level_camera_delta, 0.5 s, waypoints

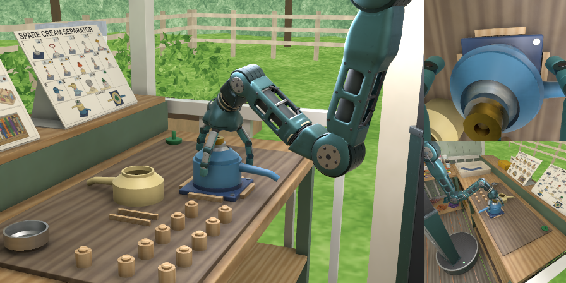R 15 398 1326, -11 98 16, 57 19 -80, 146, tips 0 -82 153, 70 41 152, -71 41 152. Base. Camera 491, 0 26 97, 100 0 0

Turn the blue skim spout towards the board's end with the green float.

R499472500500550500499t500500500i500500500m500500500 B500500500
